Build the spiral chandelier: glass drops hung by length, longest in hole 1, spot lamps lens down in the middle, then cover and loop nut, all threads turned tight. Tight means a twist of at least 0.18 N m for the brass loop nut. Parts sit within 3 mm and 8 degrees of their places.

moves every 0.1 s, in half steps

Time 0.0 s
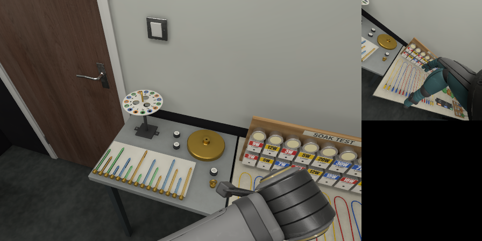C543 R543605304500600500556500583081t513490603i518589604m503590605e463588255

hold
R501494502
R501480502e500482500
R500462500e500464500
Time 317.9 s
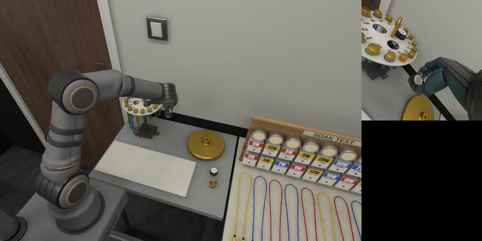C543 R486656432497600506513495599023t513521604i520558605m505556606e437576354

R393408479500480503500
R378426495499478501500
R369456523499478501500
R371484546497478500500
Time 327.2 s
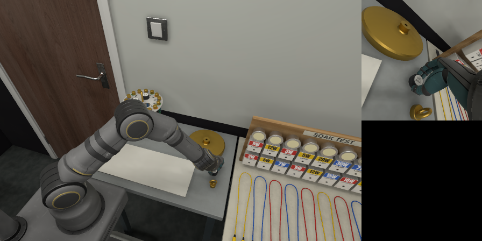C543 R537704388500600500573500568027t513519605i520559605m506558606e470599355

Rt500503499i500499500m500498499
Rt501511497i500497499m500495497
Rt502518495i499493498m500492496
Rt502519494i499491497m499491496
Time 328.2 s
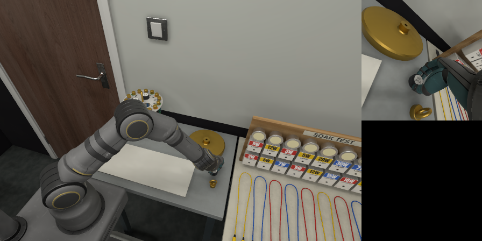C543 R537704388500600500573500568023t513522604i520558605m505557606e470599355

hold
R500500503
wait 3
R500494500
R500486500
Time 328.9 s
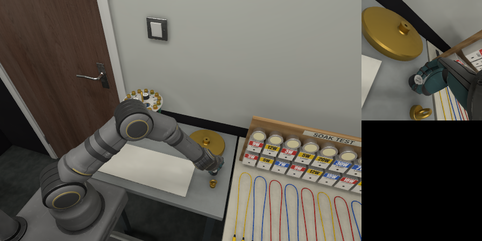C543 R537704389500600500573500568023t513522604i520558605m505557606e469599356

R500474500
R497462503
R487448509503494500500
R474434516504488502500
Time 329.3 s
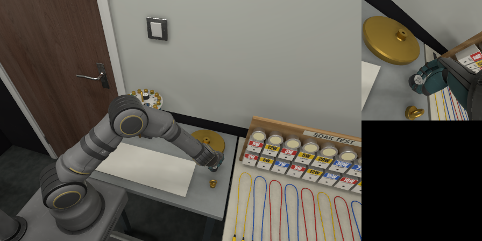C543 R537698389500600500573500569023t513522604i520558605m505557606e467595355

R458428525506484503500
R446424536503482503500
R433418548503480503500
R421408559501478501500
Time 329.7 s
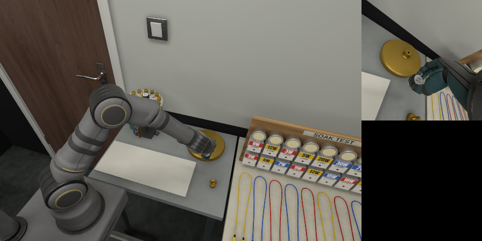C543 R526682396499600503563499577023t513522604i520558605m505557606e458586354

R415404567503476503500
R415402570501476501500
R415402573501476501500
R414404574500478500500
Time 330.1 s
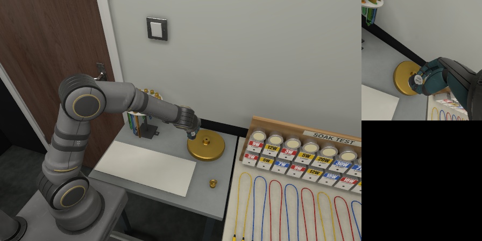C543 R511665409498600504551498586023t513522604i520558605m505557606e444578352

R412408579500478500500
R409414581500480500500
R403424584499480501500
R399436585499480501500
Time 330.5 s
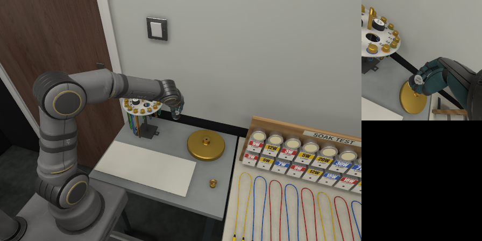C543 R494650423498600503540499592023t513522604i520558605m505557606e434574349

R392454586499482501500
R388470588499484499500
R382494585499486499500
R384514580497490497500
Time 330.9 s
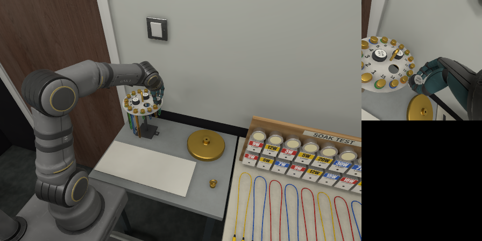C543 R473645439498600501531499595023t513522604i520558605m505557606e429573349

R408528560
R439530540499498499500
R471522519
R488514508
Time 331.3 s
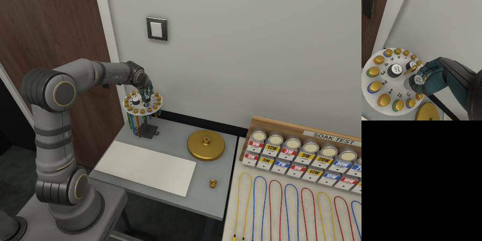C543 R463650445499600500529500596023t513522604i520558605m505557606e427574354

R497506503500500500500
R500502500
hold
hold
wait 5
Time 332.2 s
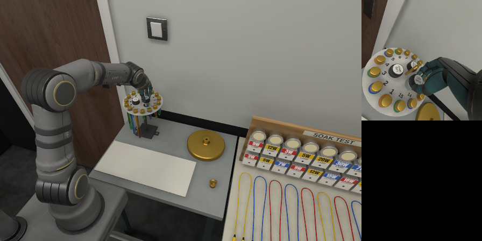C543 R462651445499600500529500596023t513522604i520558605m505557606e427574354

R503506497501500499500
R503512497503500497500
R503516497
R501514499
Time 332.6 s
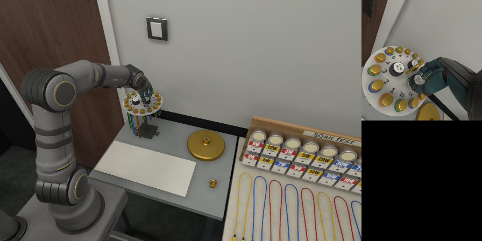C543 R463653445501600502529498596023t513522604i520558605m505557606e427574354

R501512499
R500510500
R501508501i498490497m500490496
R501508501
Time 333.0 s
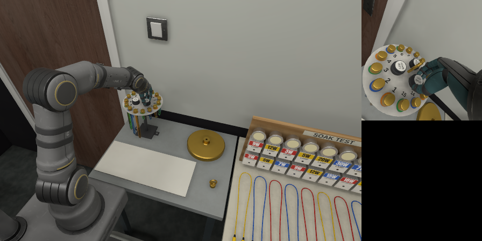C543 R463655445501600501529498596023t513522604i520558605m505557606e427575354

R503508500
R501510499
R500508500
R500506500
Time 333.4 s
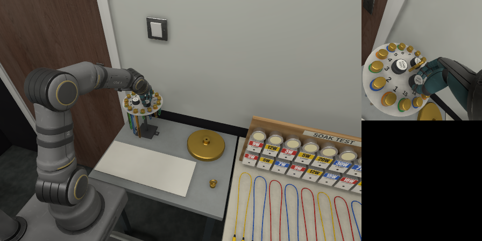C543 R463656445501600501529498596023t513521604i519558605m505557606e427575355

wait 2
Rt501514496i499493498m500493497
Rt500505499i500498499m500498499
Rt500499500i500501500m500501500
Rt500499500i500501500m500501500
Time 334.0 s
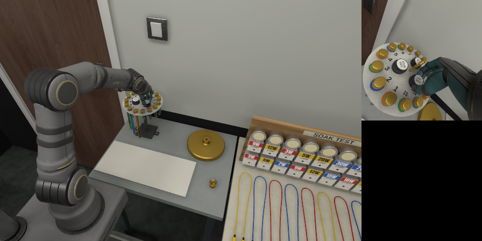C543 R463656445501600501529498596026t513520605i520559605m505558606e427575355

Rt500498500i500502500m500502500
Rt500498500i500502500m500502500
Rt500494500i500505500m500506500
Rt500492500i500508500m500508500
